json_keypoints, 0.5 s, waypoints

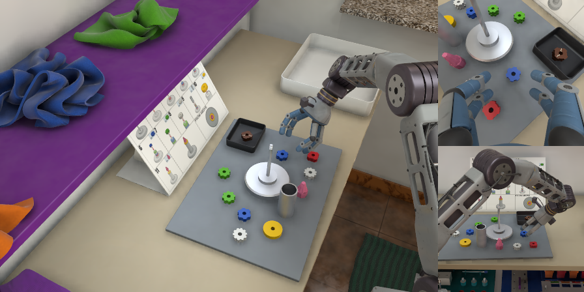R 624 -537 915, 47 39 -79, 65 -76 0, 68, tips 18 -42 147, 18 42 146, -18 42 147, -18 -42 147. Base. Camera 669 422 1821, 14 -69 -71, -98 -19 -1
{"arm": {"points": [567.9, -584.7, 1010.0, 595.4, -504.0, 914.9, 652.2, -570.7, 915.1], "thumb": [18.3, -41.8, 146.8], "index": [18.4, 41.8, 146.4], "middle": [-18.4, 42.1, 146.8], "ring": [-18.4, -42.0, 146.7]}, "base": [0.0, 0.0, 0.000]}

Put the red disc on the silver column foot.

{"arm": {"points": [519.6, -577.5, 1008.0, 538.5, -494.0, 913.0, 602.0, -555.0, 912.9], "thumb": [18.3, -42.2, 146.8], "index": [18.4, 42.1, 146.5], "middle": [-18.4, 42.4, 146.9], "ring": [-18.4, -42.3, 146.7]}, "base": [0.1, 0.1, 0.000]}
